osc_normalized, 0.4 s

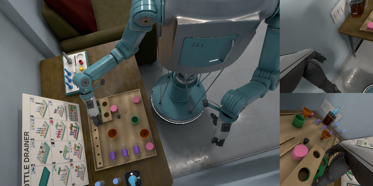R 308 -514 784, 0 -1 -100, 98 18 0, 93, tips 15 -7 124, 24 101 126, 6 101 125. L 421 37 881, -28 0 -96, -96 0 28, 96, tips 15 12 123, 21 -106 124, 4 -106 125. Base. Camera 592 -231 1717, -39 -6 -92, 1 100 -7

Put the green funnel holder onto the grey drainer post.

[0.001, 0.002, -0.051, 0.000, 0.000, 0.000, -0.92, 0.000, 0.000, 0.000, 0.000, 0.000, 0.000, 0.000, 0.000, 0.000, 0.000, 0.000, 0.000, 0.000, 0.000, 0.000, -1.00, 0.000, 0.000, 0.000, 0.000, 0.000, 0.000, 0.000, 0.000, 0.000, 0.000, 0.000, 0.000]
